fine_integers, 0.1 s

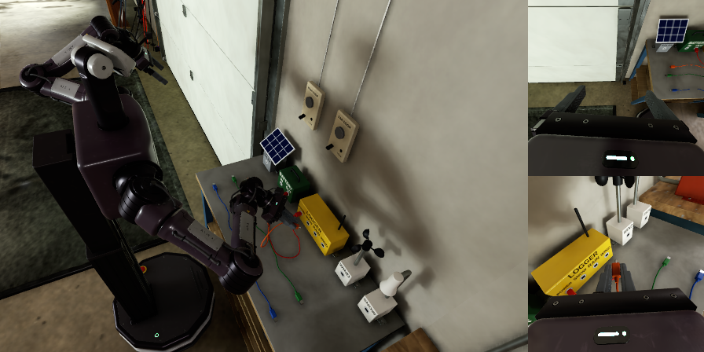R 526 -275 1004, 57 -59 -57, -72 -69 0, 15. L 272 503 1232, 63 -3 -77, -10 -99 -4, 110. Base. Camera 99 -764 1909, 34 60 -73, 90 -43 7
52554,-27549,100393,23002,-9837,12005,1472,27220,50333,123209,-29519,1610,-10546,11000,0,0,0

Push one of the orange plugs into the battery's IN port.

52572,-22022,99934,23970,-8572,12395,0,27230,50333,123206,-29519,1610,-10561,11000,18,8,5
